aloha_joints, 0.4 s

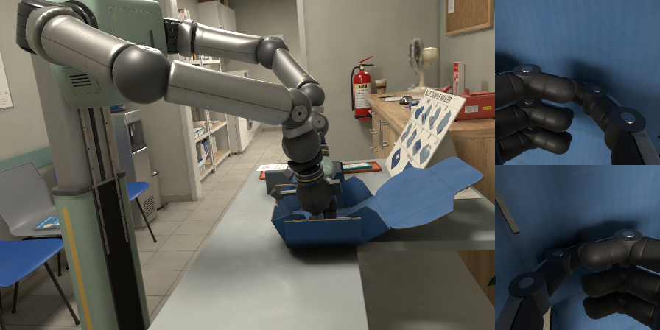R joints 69 23 -92 64 -57 -1 30, 621 -85 17, 8 32 -94, -14 94 31, 0, tips 0 3 144, 23 11 108, 0 11 108, -23 11 108. L joints 76 22 -110 76 -40 -1 58, 599 30 16, 15 -36 -92, -6 93 -37, 0, tips 0 -4 143, 23 -11 108, 0 -11 108, -23 -11 108. Torso joints 829. Base. Camera 825 -963 393, -38 90 -22, 92 37 -10
[1.329, 0.380, -1.912, 1.319, -0.707, -0.020, 1.015, 0.00, 0.000, -0.004, 0.143, 0.023, -0.011, 0.108, 0.000, -0.011, 0.108, -0.023, -0.011, 0.108, 1.200, 0.406, -1.598, 1.118, -0.993, -0.025, 0.522, 0.00, 0.000, 0.003, 0.144, 0.023, 0.011, 0.108, 0.000, 0.011, 0.108, -0.023, 0.011, 0.108, 0.829, 0.000, 0.000, 0.000]

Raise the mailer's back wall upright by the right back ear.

[1.341, 0.380, -1.945, 1.306, -0.712, 0.057, 0.891, 0.03, 0.000, 0.010, 0.149, 0.023, -0.011, 0.108, 0.000, -0.012, 0.109, -0.023, -0.011, 0.108, 1.147, 0.478, -1.554, 1.292, -0.988, -0.160, 0.711, 0.00, 0.000, -0.007, 0.149, 0.023, 0.011, 0.109, 0.000, 0.011, 0.108, -0.023, 0.011, 0.109, 0.828, 0.000, 0.000, 0.000]
